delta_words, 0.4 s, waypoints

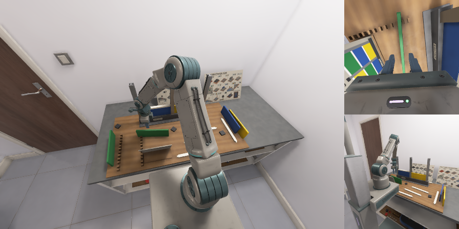R -173 670 486, 0 100 0, -3 0 100, 36. Base. Head -11 49. Camera 854, 0 76 65, 100 0 0

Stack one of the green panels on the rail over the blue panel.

R down 110 away 1 cw 1 B500500500 E501500
